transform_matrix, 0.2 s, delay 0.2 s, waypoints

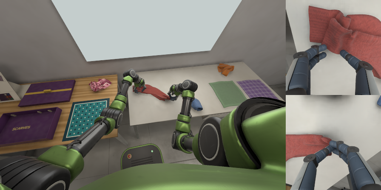R 491 -346 852, -1 0 -100, -78 -63 0, 0, tips 0 -5 145, 12 -2 145, -12 3 147. L 634 -85 831, 0 1 -100, -4 -100 -1, 34, tips 0 26 146, 12 -25 146, -12 -25 147. Base. Head -11 57. Camera 103 -15 1589, 53 -10 -84, -19 -98 0
right matrix: 0.628 -0.778 -0.006 0.491 -0.778 -0.628 0.001 -0.346 -0.004 0.004 -1.000 0.852; gripper: 0.000; thumb: 0.000 -0.005 0.145; index: 0.012 -0.002 0.145; middle: -0.012 0.003 0.147
left matrix: 0.999 -0.041 0.001 0.634 -0.041 -0.999 0.005 -0.085 0.000 -0.005 -1.000 0.831; gripper: 0.034; thumb: 0.000 0.026 0.146; index: 0.012 -0.025 0.146; middle: -0.012 -0.025 0.147
base: 0.000 0.000 0.000
head: -0.188 0.996

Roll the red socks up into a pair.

right matrix: 0.622 -0.783 0.000 0.491 -0.783 -0.622 0.006 -0.345 -0.005 -0.004 -1.000 0.853; thumb: 0.000 0.018 0.130; index: 0.012 -0.018 0.136; middle: -0.012 -0.017 0.136
left matrix: 0.999 -0.040 0.001 0.634 -0.040 -0.999 0.005 -0.085 0.001 -0.005 -1.000 0.823; index: 0.012 -0.025 0.147
